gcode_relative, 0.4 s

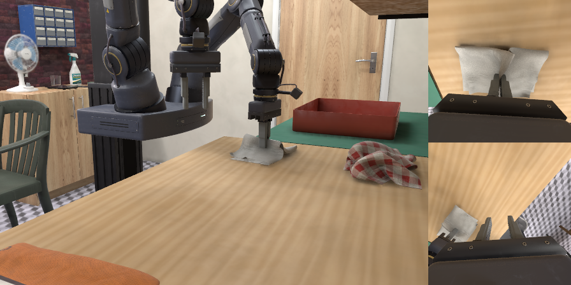R 380 -354 163, 0 1 -100, -77 -64 0, 36. L 477 -135 32, 0 0 -100, -13 -99 0, 3. Base. Camera 836 -1162 281, -44 87 -22, 89 45 0

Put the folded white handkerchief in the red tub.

T2 G91 G1 X0.1 Y0.9 Z13.1 A0.0 B0.0 C0.0 S5.9
